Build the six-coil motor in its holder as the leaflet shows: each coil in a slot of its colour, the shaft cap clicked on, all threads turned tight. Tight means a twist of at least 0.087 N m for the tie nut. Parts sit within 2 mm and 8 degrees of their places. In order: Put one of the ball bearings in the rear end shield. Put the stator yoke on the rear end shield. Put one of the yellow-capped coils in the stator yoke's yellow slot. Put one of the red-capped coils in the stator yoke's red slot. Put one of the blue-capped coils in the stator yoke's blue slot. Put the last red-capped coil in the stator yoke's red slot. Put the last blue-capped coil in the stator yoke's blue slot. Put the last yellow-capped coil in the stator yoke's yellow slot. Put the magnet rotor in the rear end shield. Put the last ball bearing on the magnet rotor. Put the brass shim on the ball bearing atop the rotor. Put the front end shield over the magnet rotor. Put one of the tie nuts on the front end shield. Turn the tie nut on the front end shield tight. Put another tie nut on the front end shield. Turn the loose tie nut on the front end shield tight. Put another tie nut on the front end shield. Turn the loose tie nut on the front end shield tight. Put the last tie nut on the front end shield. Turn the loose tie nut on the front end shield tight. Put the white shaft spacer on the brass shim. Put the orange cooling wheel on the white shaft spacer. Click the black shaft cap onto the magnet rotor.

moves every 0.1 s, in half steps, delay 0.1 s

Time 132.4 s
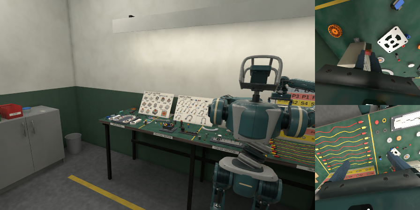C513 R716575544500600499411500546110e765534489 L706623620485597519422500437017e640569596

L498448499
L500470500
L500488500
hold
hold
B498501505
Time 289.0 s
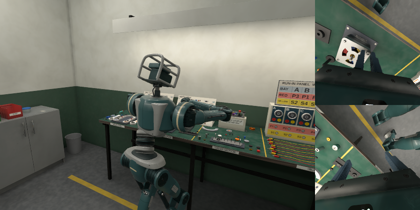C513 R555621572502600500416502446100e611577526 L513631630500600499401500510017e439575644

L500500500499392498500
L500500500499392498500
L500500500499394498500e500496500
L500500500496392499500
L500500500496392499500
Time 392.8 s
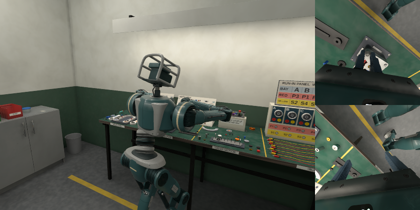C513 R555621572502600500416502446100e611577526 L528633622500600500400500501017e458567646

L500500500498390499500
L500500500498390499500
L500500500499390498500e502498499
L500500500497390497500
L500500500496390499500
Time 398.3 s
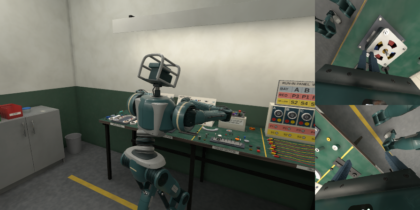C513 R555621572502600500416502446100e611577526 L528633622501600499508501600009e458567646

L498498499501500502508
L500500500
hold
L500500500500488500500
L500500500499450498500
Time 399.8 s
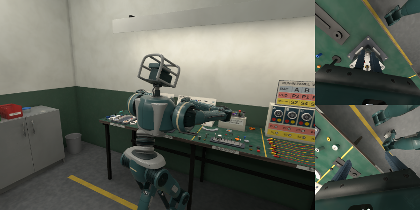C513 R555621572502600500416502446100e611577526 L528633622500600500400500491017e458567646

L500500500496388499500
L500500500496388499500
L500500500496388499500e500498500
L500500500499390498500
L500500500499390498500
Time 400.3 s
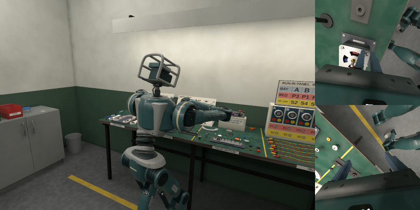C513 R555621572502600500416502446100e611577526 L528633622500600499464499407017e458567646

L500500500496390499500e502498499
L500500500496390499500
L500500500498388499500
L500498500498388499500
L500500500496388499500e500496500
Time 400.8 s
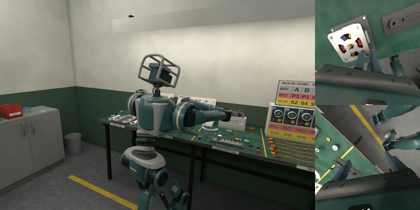C513 R555621572502600500416502446100e611577526 L528633622500600500560500420017e458567646

L500500500497390497500
L500500500498390499500
L500500500498390499500
L500500500496390499500e502496499
L500500500496400499500
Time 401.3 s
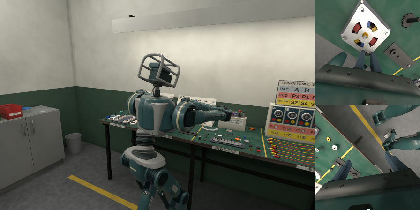C513 R555621572502600500416502446100e611577526 L528633622500600500600500497017e459567646

L500500500498438499500
hold
hold
L500500500500500500483
hold
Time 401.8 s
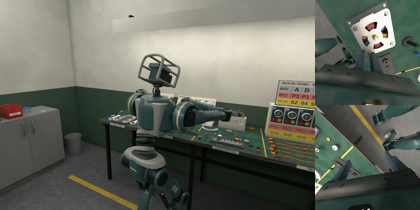C513 R555621572502600500416502446100e611577526 L528633622500600500590500544017e458566646

hold
hold
L500500500500502500500
L500500500502530501500
L500500500502572501500
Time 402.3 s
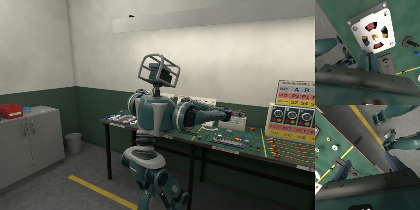C513 R555621572502600500416502446100e611577526 L528633622500600500590500543009e458566646

L500500500504600501500
L500500500504608501500
L500500500504610501500e500494500
L500500500502612501500
L500500500502612501500
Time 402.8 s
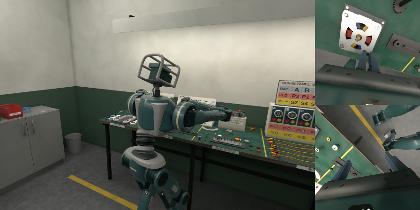C513 R555621572502600500416502446100e611577526 L528633622500600500588500453009e458567646

L500500500502610501500
L502500501504610501500
L502500501504610501500e504496499
L502500501504612501500
L502500499504610501500
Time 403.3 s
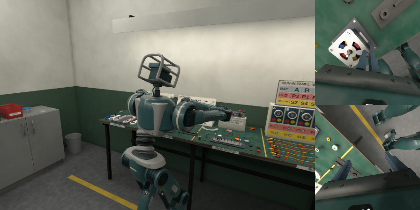C513 R555621572502600500416502446100e611577526 L528633622500600500508500400009e458567646

L502500499504610501500
L502498499502610501500
L501498498502612501500e496496501
L501498498502612501500
L501498498504612501500
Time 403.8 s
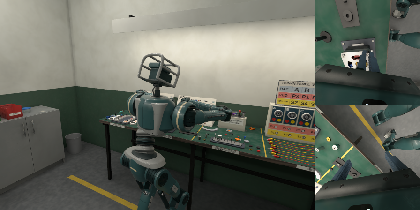C513 R555621572502600500416502446100e611577526 L528633622500600500420500440009e458567646

L501498498504610501500
L501498498502610501500e502496499
L501498498502610501500
L501498498502610501500
L501498498502610501500
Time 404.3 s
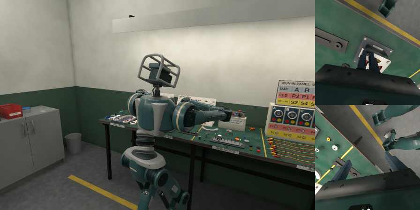C513 R555621572502600500416502446100e611577526 L528633622500600500407500536009e458567646

L501498498504610501500e500494500
Re500492500 L501498498504612501500
L501498498504612501500
L499498498501610502500
L499498498502582501500
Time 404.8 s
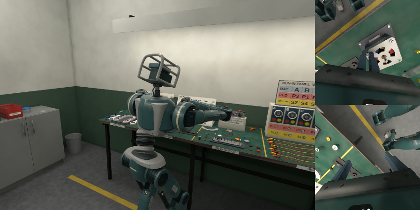C513 R555621572502600500416502446100e612576526 L528633622500600500471500596009e458567646

L498498499502538501500
hold
L500498500
L500498500502500501510
L500498500502500501508
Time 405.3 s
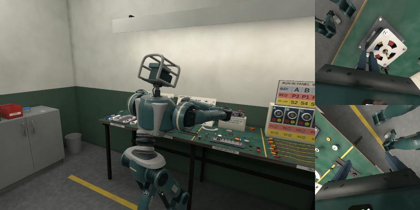C513 R555621572502600500416502446100e612576526 L528633622500600499507501600009e458567646

hold
L500500500498472499500
L500500500498428499500
L500500500498398499500e498498501
L500500500496392499500
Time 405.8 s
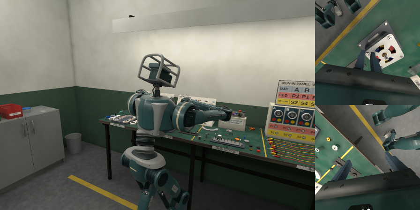C513 R555621572502600500416502446100e612576526 L528633622500600500474500597017e458567646

L500500500496390499500
L500502500496388499500e500500500
L500500500499390498500
L500500500499390498500
L500500500496390499500e502496499
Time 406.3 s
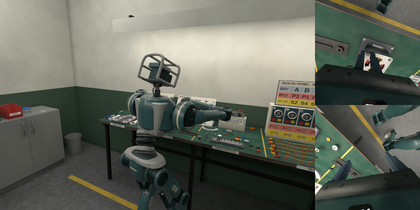C513 R555621572502600500416502446100e612576526 L528633622500600500408500540017e458567646

L500500500496388499500
L500500500496388499500
L500500500496388499500
L500500500498390499500
L500500500498390499500e500492500
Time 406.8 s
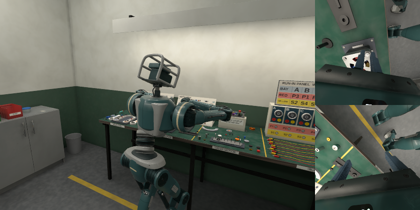C513 R555621572502600500416502446100e612576526 L528633622500600499424500435017e458567646

L500500500499390498500
L500500500499390498500
L500500500496390499500
L500500500496390499500
L500500500496390499500e500496500
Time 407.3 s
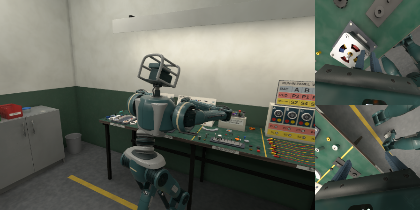C513 R555621572502600500416502446100e612576526 L528633622500600500513500401017e458567646

L500500500498388499500
L500500500498390499500
L500500500499390498500
L500500500497388497500e498496499
L500500500496388499500
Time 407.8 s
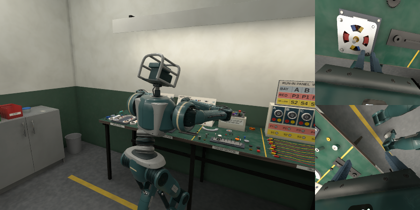C513 R555621572502600500416502446100e612576526 L528633622500600500591500458017e458567646

L500500500496388499500
L500500500498390499500
L500500500498418499500
L500500500498462499500
hold
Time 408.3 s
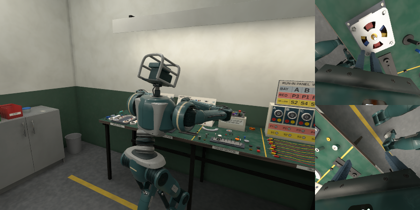C513 R555621572502600500416502446100e612576526 L528633622500600500591500542017e458567646

hold
L500500500500500500483
hold
hold
hold
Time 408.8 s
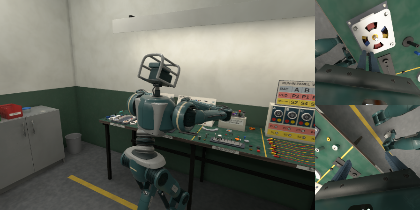C513 R555621572502600500416502446100e612576526 L528633622500600500590500544009e458567646

hold
L500500500502528501500
L500500500502572501500e502492499
L500500500504602501500
L500500500504610501500
L500500500504610501500
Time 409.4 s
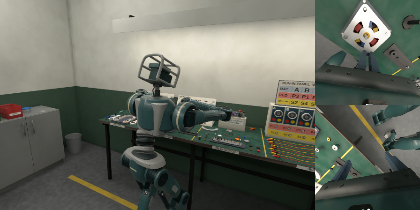C513 R555621572502600500416502446100e612576526 L528633622500600500600500492009e458566646

L500500500504610501500
L500500500504610501500e500496500
L500500500502612501500
L500500500502610501500
L502500501504610501500
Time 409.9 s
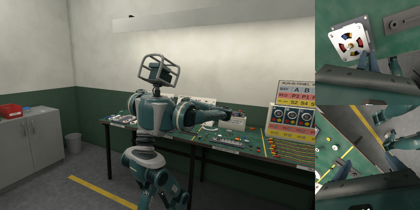C513 R555621572502600500416502446100e612576526 L528633622501600499546499411009e458567646

L502500501504610501500
L502500501504610501500e504496499
L500500500504610501500
L500500500504610501500
L500500500504612501500
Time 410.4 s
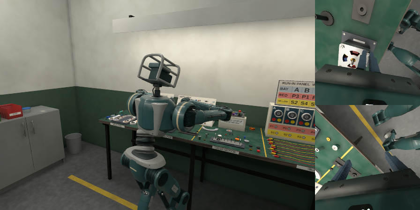C513 R555621572502600500416502446100e612576526 L528633622500600500450500413009e458567646

L501498498504612501500
L501498498504610501500e500492500
L501498498504610501500
L501498498502610501500
L501498498502610501500
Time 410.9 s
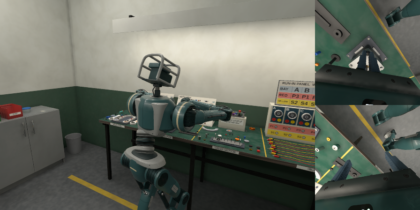C513 R555621572502600500416502446100e612576526 L528633622500600500400500496009e458566646

L501498498504612501500
L501498498504612501500
L500498500503612503500e504494499
L500498500503610503500
L500498500504610501500
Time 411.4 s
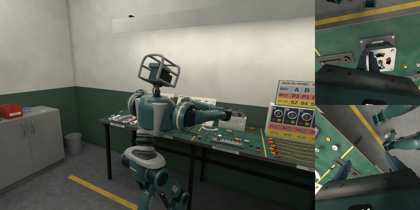C513 R555621572502600500416502446100e612576526 L528633622500600500444500583009e458567646

L500498500502608501500
L500498500502582501500
L500498500502540501500
hold
hold
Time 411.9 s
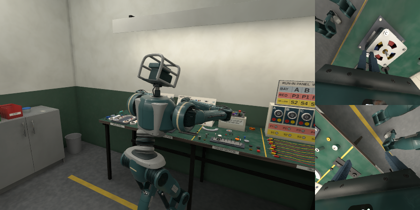C513 R555621572502600500416502446100e612576526 L528633622500600499508501600009e458568646

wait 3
L500496500
hold
hold
L500496500502500501510
L500496500502500501508
hold
hold
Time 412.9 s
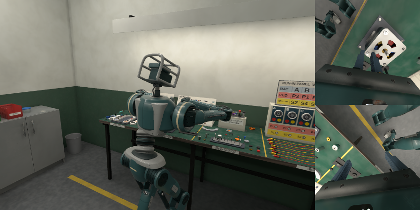C513 R555621572502600500416502446100e612576526 L528632622500600500508500600019e458567646

L500502500500490500500
L500502500498458499500e500496500
L500500500498424499500
L500500500498406499500
L500500500496404499500
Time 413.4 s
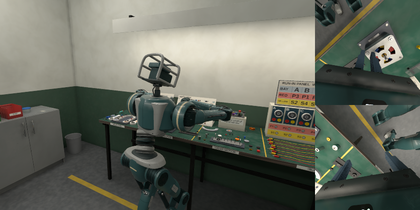C513 R555621572502600500416502446100e612576526 L528633622500600500471500596017e458567646

L500500500496404499500e496496501
L500500500498404499500
L500500500498404499500
L500500500499406498500
L500500500499404498500e496496501
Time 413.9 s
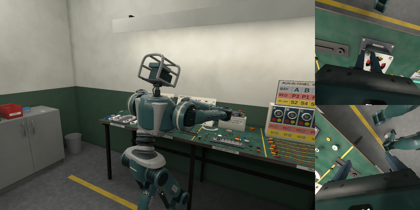C513 R555621572502600500416502446100e612576526 L528633622500600500412500547017e459567646

L500500500496404499500
L500500500496404499500
L500500500498414499500
L500500500498448499500
L500500500500482500500
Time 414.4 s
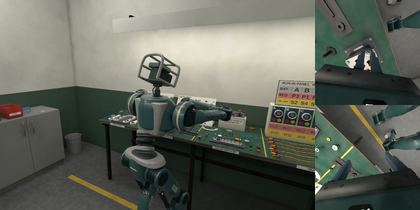C513 R555621572502600500416502446100e612576526 L528633622500600500409500460017e458567646

hold
hold
L500500500500500500483
hold
hold
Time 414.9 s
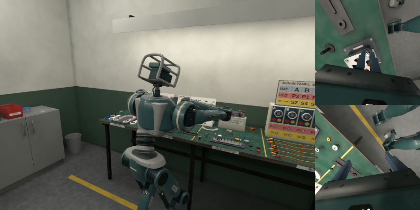C513 R555621572502600500416502446100e612576526 L528633622500600500410500456010e458567646

hold
hold
L500500500500528500500
L500500500502570501500e502494499
L500500500502598501500
L500500500504606501500
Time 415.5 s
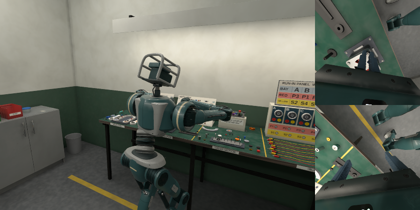C513 R555621572502600500416502446100e612576526 L528633622500600500405500469009e458567646

L500500500504608501500
L500500500504608501500
L500500500502582501500
L500500500500542500500
hold
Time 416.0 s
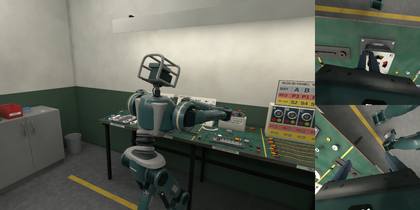C513 R555621572502600500416502446100e612576526 L528633622501600500422500562009e458567646

hold
hold
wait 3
L502502501e504494499
hold
hold
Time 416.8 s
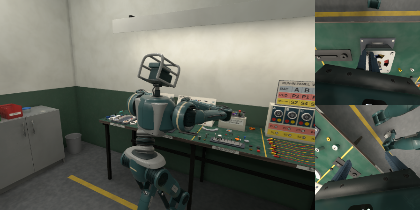C513 R555621572502600500416502446100e612576526 L528633622500600500425501566009e458567646

hold
L500502500502524501500
L500502500502548501500
L501502498502562501500
L501502498500558500500
L500502500500538500500
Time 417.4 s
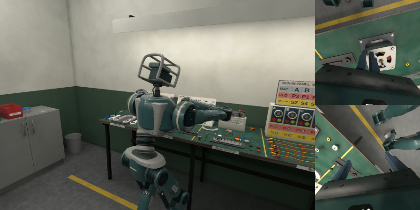C513 R555621572502600500416502446100e612576526 L528633622500600500446500584010e458567646

hold
hold
hold
L502502499500500500510
L502502499500500500507
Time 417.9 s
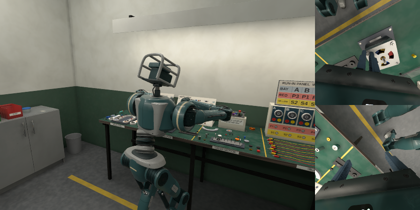C513 R555621572502600500416502446100e612576526 L528633622500600500461500592010e458567646

L500500500
hold
L499494502
L500484500
L500472500
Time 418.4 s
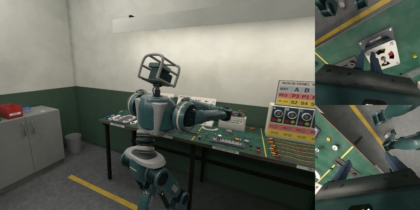C513 R555621572502600500416502446100e612576526 L528633622500600500461500592017e458567646

L498462499
L498460499
L500464500
L500476500
L500488500
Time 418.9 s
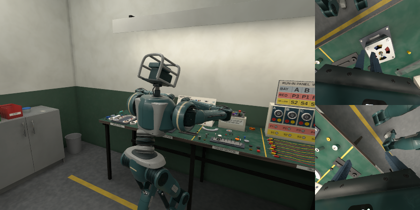C513 R555621572502600500416502446100e612576526 L528624622500600500461500592017e457564646

hold
hold
hold
L509500498500486500500e509488498
L520498495500470500500e521486498
L524494495500462500500e525494499
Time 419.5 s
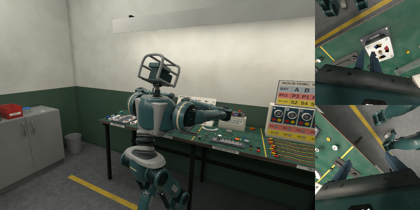C513 R555621572502600500416502446100e612576526 L528622622500600500460500592017e458562645

L524494495498460499503e528496498
L524496497498460499500
L524496495498462499500
L524494495498462499500
L524496495500462500500
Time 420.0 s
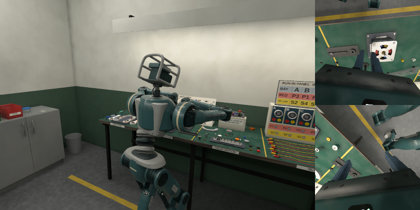C513 R555621572502600500416502446100e612576526 L535621620500600500428500570020e465561645

L524496495501462498500
L523496494501462498500
L522496496498460499500
L524498497498460499503
L524498495498462499500
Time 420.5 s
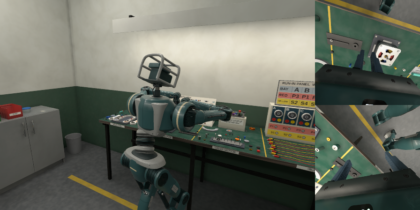C513 R555621572502600500416502446100e612576526 L542620619500600500408500540020e471560644

L524498495500462500500
L524500495500462500500e525490493
L524500497499462498500
L524500497499462498500
L524500495498460499500
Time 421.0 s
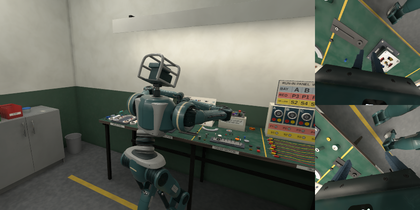C513 R555621572502600500416502446100e612576526 L548620618500600500400500506023e478558642

L524502495500462500500
L524502495500462500500
L523504494500462500500
L523504494498462499500
L524504497499462498500
